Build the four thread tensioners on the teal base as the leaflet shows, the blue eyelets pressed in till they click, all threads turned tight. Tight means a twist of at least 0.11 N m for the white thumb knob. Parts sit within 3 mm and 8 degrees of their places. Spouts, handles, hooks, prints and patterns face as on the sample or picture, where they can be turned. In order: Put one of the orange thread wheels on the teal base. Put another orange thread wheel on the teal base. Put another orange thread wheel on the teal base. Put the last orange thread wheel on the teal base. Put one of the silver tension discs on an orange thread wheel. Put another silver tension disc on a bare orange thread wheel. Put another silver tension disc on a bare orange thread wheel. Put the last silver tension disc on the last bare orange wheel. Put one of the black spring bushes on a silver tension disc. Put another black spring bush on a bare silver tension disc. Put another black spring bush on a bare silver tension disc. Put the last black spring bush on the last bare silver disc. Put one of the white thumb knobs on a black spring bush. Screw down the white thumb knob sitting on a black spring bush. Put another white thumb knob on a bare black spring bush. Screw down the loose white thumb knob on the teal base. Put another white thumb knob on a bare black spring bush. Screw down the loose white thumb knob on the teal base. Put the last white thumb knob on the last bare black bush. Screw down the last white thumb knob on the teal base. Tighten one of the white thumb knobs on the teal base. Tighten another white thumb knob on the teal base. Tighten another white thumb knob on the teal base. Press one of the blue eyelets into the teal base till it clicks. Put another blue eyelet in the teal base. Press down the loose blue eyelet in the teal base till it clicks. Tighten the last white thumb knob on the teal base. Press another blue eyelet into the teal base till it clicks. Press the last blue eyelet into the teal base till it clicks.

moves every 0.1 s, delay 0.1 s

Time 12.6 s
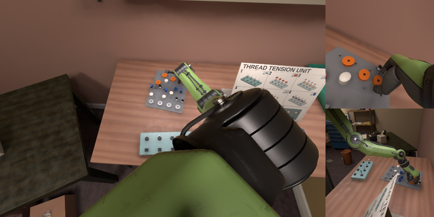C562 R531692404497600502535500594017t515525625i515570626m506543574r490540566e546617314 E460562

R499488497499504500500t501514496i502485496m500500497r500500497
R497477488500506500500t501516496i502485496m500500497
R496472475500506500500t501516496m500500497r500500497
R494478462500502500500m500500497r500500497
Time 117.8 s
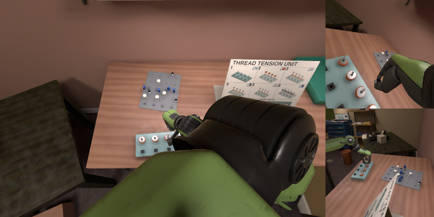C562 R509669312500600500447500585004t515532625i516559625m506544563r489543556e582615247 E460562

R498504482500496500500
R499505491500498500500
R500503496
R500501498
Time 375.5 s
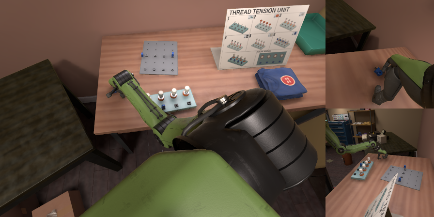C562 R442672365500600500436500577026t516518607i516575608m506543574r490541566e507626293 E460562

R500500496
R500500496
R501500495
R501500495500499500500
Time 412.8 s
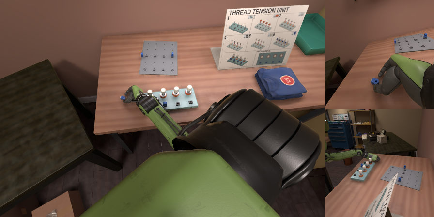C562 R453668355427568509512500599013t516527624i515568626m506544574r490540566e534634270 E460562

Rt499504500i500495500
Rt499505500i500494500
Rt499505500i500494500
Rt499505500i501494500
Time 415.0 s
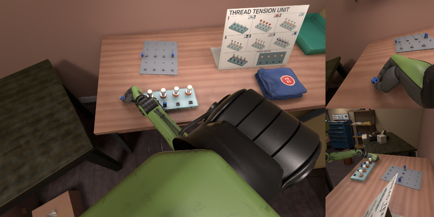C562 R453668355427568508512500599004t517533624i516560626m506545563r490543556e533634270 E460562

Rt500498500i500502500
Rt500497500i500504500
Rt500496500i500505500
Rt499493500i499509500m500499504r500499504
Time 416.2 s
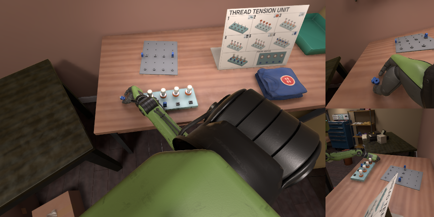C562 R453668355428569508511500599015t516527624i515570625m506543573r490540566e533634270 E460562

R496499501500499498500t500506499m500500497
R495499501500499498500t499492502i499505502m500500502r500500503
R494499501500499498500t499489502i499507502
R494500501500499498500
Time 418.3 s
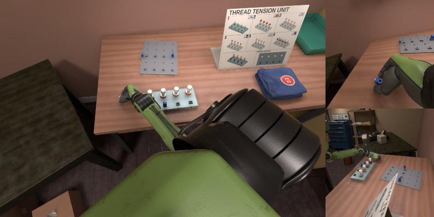C562 R449667355431572505508500600016t515524625i515568626m507543574r490541566e528634272 E460562

Rt499506500i500494500
Rt499505500i500493500
Rt499505500i501493500
Rt499506500i501493500
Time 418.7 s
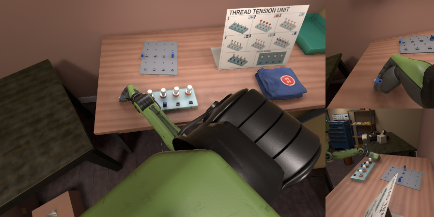C562 R449667356431572505508500600007t516530625i515561626m507543574r490541566e529634272 E460562

Rt500505498i501495498
Rt500509497i501491497m500501498r500500498
Rt500512496i502489495m500500497r500500497
Rt500511497i502490497m500500497
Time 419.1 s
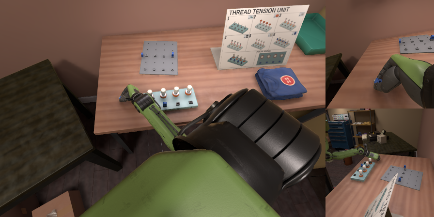C562 R449668356431572505508500600006t516531625i516559626m507544573r490541565e529634272 E460562

Ri502489496m500500497r500500497
R500501500t499508498i501493498m500500497r500500497
Rt499505498i500495498m500500497
Rm500500497r500501497
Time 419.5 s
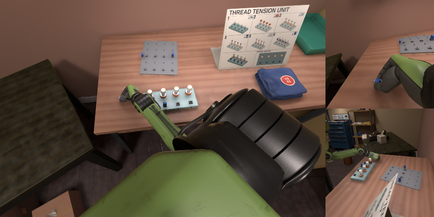C562 R449668356431572505508500600005t516531625i516559626m507544568r490541561e529634272 E460562

Rt499507498i501493498
Rt499508498i501492498m500501498
Rt500509498i502491498m500501498r500501499
Rt500510498i502490497m500501498r500501498
Rt500511497i501489496m500500498
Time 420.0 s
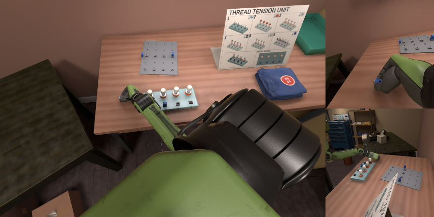C562 R449668356431572505508500600006t516531624i516559626m507545565r490542558e529634272 E460562

Ri501489496m500500498r500501498
hold
R500500500
R500499500
R500497500t500509498i502491497
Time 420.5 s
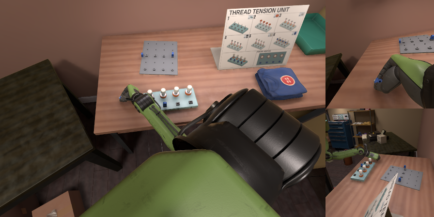C562 R449668355431572505508500600006t516531624i516559626m507545563r490543556e529634272 E460562

R500495500t500506498i501494498
R500493500t500505499i500495499m500500502r500499502
R500492500i500495499m500499503r500499503
R500493500r500499503
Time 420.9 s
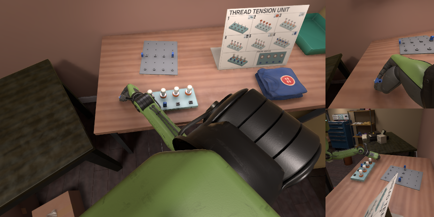C562 R449665355431572505508500600006t516531624i515560626m507545564r490543557e529634272 E460562

Ri501494498m499500502r500499502
hold
hold
R499493500
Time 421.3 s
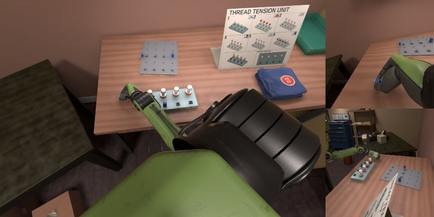C562 R449664355431572505508500600006t515531625i516559626m506544567r490541560e529634272 E460562

R500484500
R501470499500500499500
R505461499499499496500
R512467497498498490500
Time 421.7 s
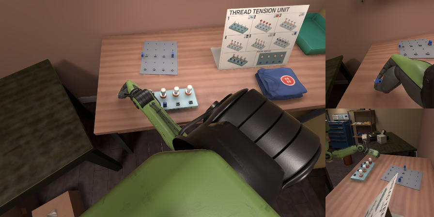C562 R450655355432573505508500600006t515531625i516559626m506544567r490541560e529634273 E460562

R519480495498496485500t501507498i501494498m500500501
R521490494498494484500t501508498i501493498m501500500
R521494494498493483500t501509498i501492498m500500499r500501499
R520496494498493483500t501507498m500500498r500501498
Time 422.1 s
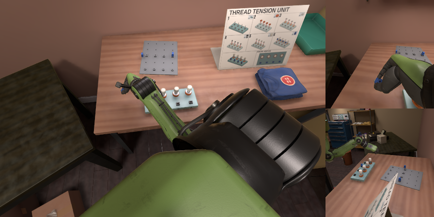C562 R459647353449586499501502600006t516531624i516560626m507544567r490541560e530633278 E460562

R519496495498492484500t501506499i501493498m500500499r500500499
R518497495499491484500t501505499i501494498
R517498495500490484500m500500501r500499501
R517498495500489485500m500500502r500500501
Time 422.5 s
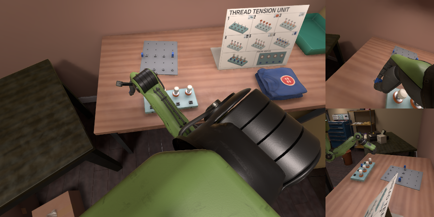C562 R468646350472596492489505599006t516531625i516559626m507544566r490542558e531632283 E460562

R516497495501488486500r500500501
R514498496501487487500
R513498496502487488500
R513499495502486488500
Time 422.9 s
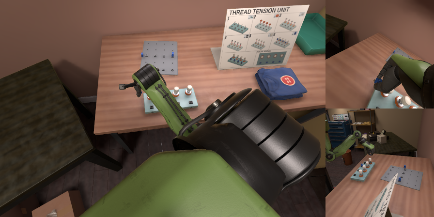C562 R475645348491599490475507596006t516531625i516559626m507544567r490542559e532632285 E460562

R513499495502486489500
R512499495503485490500
R511499495504485490500
R511500494504485491500
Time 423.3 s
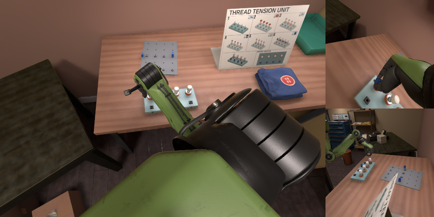C562 R481645346510599494456509589006t516531625i516559626m507544567r490542559e534632285 E460562

R511500494504485491500
R511500494505485491500
R511499494506485492500
R512500493506485492500
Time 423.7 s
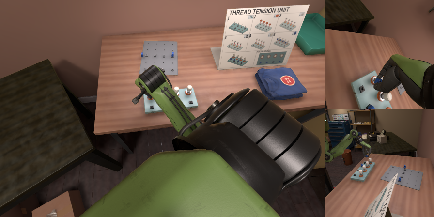C562 R487644344523597505438511578006t516531625i516559626m507544567r490542559e538632283 E460562

R512500493506485492500
R512500492507485493500
R513500492508485493500
R514500492508485494500
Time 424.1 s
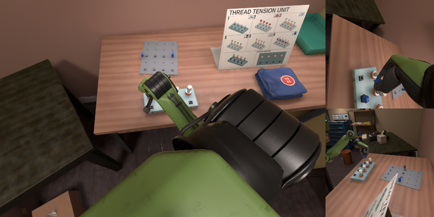C562 R493644341532592523421512560006t516531625i516559626m507544567r490542559e547632277 E460562

R514501491509486494500
R515501491509486494500
R516501491510486495500
R516502491510486496500
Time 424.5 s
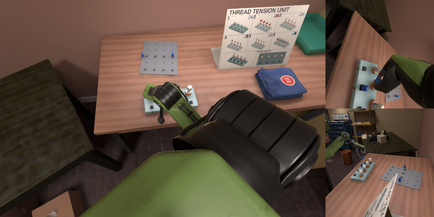C562 R499644339533584542411513544006t516531625i516559626m507544567r490542559e560629269 E460562

R517502491510486496500
R516501491510485496500
R515501492509485497500
R512501493507487499500
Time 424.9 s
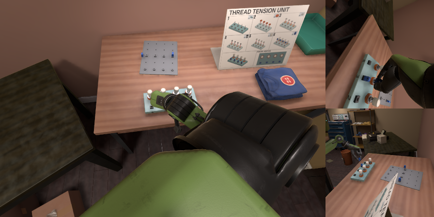C562 R506644335526574561404513525006t516531625i516559626m507544567r490542559e580619266 E460562

R509501495505489500500
R506501497503491500500
R503501499502494500500
R501500499
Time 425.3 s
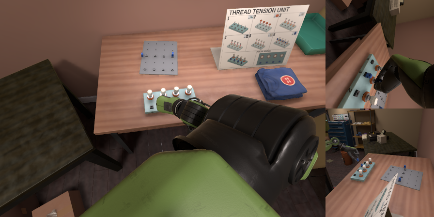C562 R509645334517570569401513512006t516531625i516559626m507544567r490542559e590610269 E460562

hold
hold
hold
B500500505
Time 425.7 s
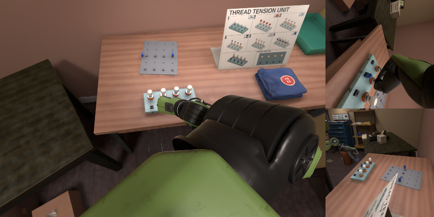C562 R509645334516570570401513509006t516531625i516559626m507544567r490542559e592608269 E460562

B500500519
B500500537
B500500550
B500500552
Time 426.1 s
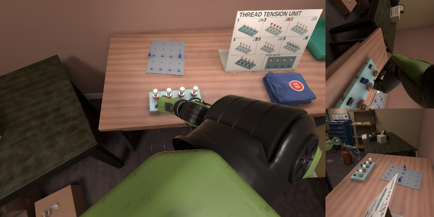C562 R509645334516570570401513510006t516531625i516559626m507544567r490542559e592608270 E460562

R499500500 B500500543
B500500526
hold
R501500500
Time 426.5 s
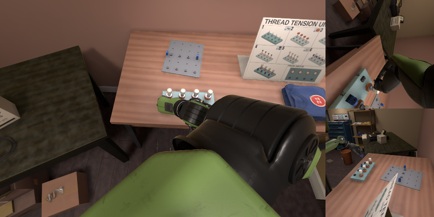C562 R509645334516570570401513510006t516531625i516559626m507544567r490542559e592609269 E460562

R501500500
hold
hold
hold
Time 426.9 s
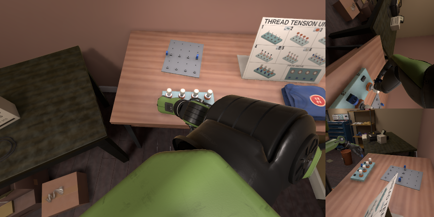C562 R510645334516570570401513510006t516531625i516559626m507544567r490542559e592608269 E460562

R499510504502499498500
R498520509503498496500
R497522510503498496500
R498518508503498497500
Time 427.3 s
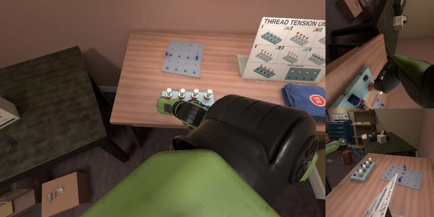C562 R509651337517567573402517508006t516531625i516559626m507544567r490542559e587613265 E460562

R499510504502498498500
hold
hold
hold
hold
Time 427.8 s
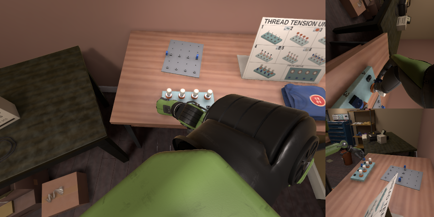C562 R509654338517565574402518506006t516531625i516559626m507544567r490542559e585615264 E460562

R501504500500499502500
R501507500500498504500
R501507500
R500506500500500502500
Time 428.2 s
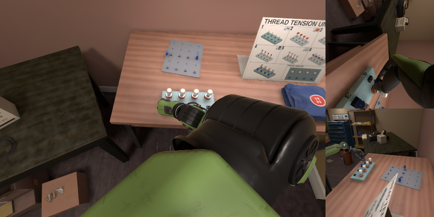C562 R509656338514565574401515505006t516531625i516559626m507544567r490542559e587613264 E460562

R499505500500500501500
R500504500
R500503500
R500503499
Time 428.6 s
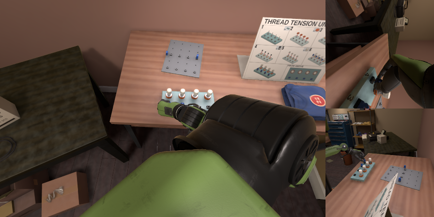C562 R509658338513565574401514505006t516531625i516559626m507544567r490542559e587613263 E460562

hold
R500500500
hold
hold
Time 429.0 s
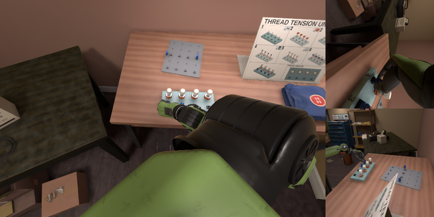C562 R509658338513565574401514505006t516531625i516559626m507544567r490542559e586614263 E460562

R500501500
hold
hold
hold
